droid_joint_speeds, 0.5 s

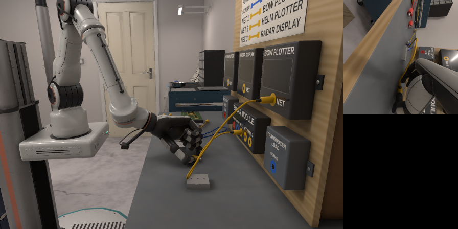R joints 44 23 128 -60 -56 -19, 571 -276 856, 68 -43 -59, 53 85 -1, 20, tips 23 36 154, 25 92 156, 9 62 104, -14 57 93, -31 57 82. Torso joints 456. Base. Camera 448 -959 1175, 5 97 -23, 100 -5 -1

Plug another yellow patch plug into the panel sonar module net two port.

[0.03, -0.02, 0.03, -0.01, -0.02, -0.01, 0.89, 0.002, 0.009, -0.001, 0.000, 0.000, 0.000, 0.000, 0.000, 0.000, 0.000, 0.000, 0.000, 0.003, -0.004, 0.004, 0.000, 0.000, 0.000, 0.000]
